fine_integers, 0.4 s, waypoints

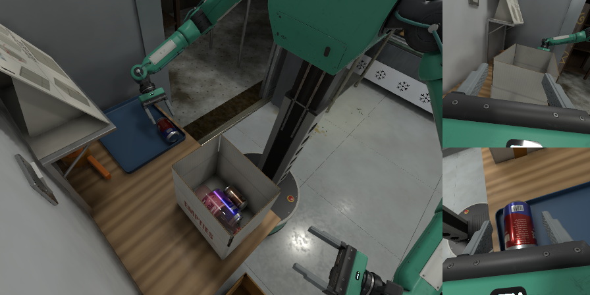R 431 -374 904, 7 82 -57, 99 -12 -4, 82. L 515 358 1107, 23 -97 0, -97 -23 0, 90. Base. Camera 794 288 1667, -47 -39 -79, -72 69 9
43059,-37365,90357,-17582,-15300,-8764,8200,51535,35810,110717,13783,-10942,13746,8991,0,0,0

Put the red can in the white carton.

42689,-35700,83565,-18125,-13895,-7691,8200,51575,35836,110691,13771,-10944,13759,8992,18,1,1
